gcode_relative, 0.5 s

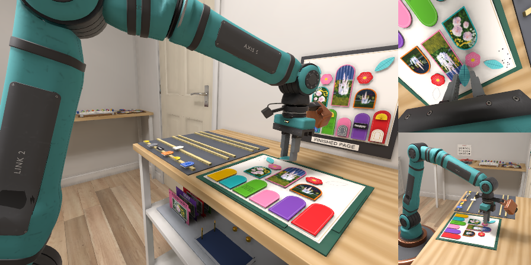R 489 -561 52, 0 1 -100, 80 60 1, 25. Base. Camera -111 -457 249, 93 29 -23, 30 -96 1

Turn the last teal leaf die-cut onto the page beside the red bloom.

G91 G1 X-36.5 Y-88.9 Z-13.9 A0.2 B-0.2 C-11.1 S20.0
